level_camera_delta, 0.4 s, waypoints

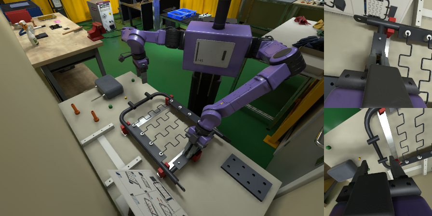R -123 498 709, 0 100 0, 46 0 -89, 64. L 104 650 326, -43 82 -38, -66 0 75, 15. Base. Camera 750, -1 73 69, 100 2 0

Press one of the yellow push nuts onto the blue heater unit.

R461541526500505500475 L500500500500500500525 B500500500
